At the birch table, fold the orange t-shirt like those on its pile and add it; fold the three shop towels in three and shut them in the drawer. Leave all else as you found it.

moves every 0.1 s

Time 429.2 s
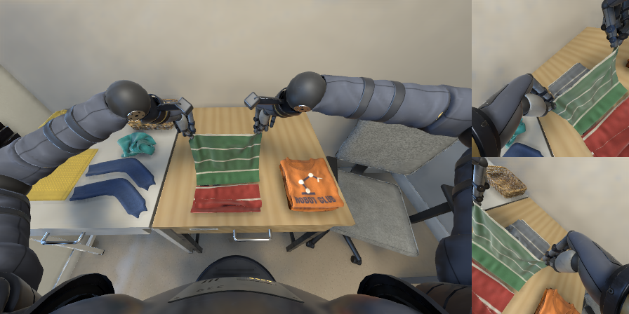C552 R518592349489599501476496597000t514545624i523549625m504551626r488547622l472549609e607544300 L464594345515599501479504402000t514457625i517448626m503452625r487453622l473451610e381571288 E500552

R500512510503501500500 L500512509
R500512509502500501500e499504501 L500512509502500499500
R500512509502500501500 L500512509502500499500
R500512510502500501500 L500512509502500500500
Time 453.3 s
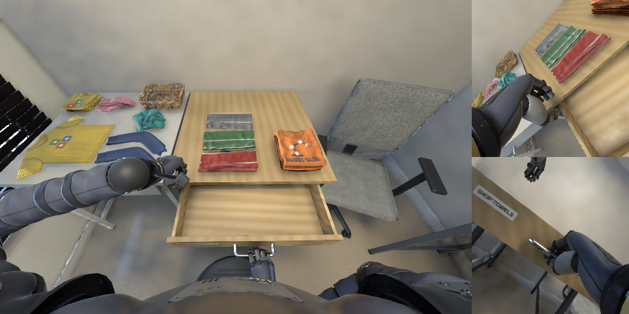C552 R514677273489563577489422562000t515549621i523553624m504549622r489548620l475556609e586627249 L452622320500600500485500401029t515475624i521431625m504431626r488431622l473429609e371579268 E500552

R499498491
R499498491502499500500i497480490
R499498491502499500500l501500500
R499498492502499500500t505526484i497480490l502500500e500501492
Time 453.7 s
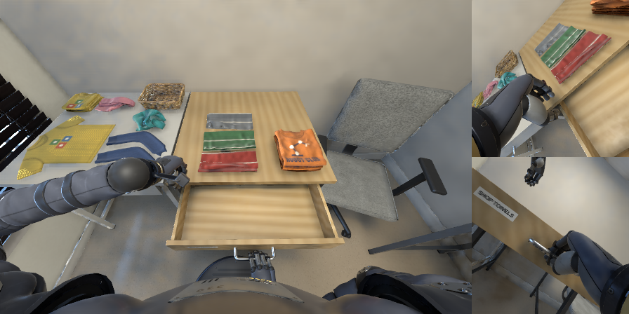C552 R514677270488560579488420559000t514549621i520554625m504549622r489548620l475556609e585628247 L452622320500600500485500401029t515475624i521431625m504431626r488431622l473429609e371579268 E500552

R500498492502499500500t505526485i499481491e501501491
R500498492503499500500l501501499e500501493
R500498491t507526484i498480490l497501500e499501493
R499498491502499501500t507526485l497502500e500501493
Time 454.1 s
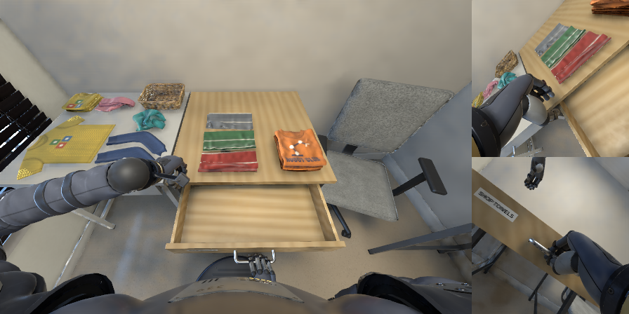C552 R514677268487557581488418556000t515549621i521554625m504549622r489548620l475556608e585628243 L452622320500600500485500401029t515475624i521431625m504431626r488431622l473429609e371579268 E500552

R500499492502499501500t505526485i498481491e500501493
R500499492502499500500l499500500e500501494
R500498492502499500500e499500494
R500498492502499500500t507525485i498480490e499500494
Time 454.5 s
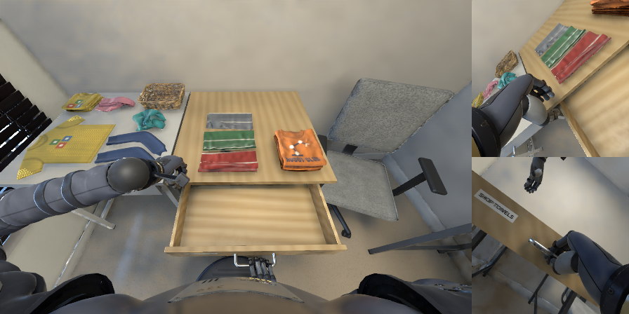C552 R514677265486555582488416553000t515550621i522554625m504550622r489548620l473557609e585628241 L452622320500600500485500401029t515475624i521431625m504431626r488431622l473429609e371579268 E500552

R500499492503499500500e499501493
R500499491l500499500e500501493
R500499491502499500500t505525485e500501494
R500499492502499500500e499501494
